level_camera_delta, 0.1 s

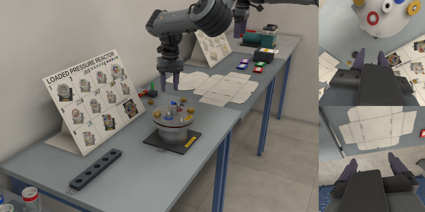R 401 411 1703, 0 100 0, 46 0 89, 94. L 45 525 1271, 0 100 0, -97 0 -23, 40. Base. Camera 1510, 0 43 90, 100 -1 0

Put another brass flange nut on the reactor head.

R500500500 L517507547500463500500 B500500500
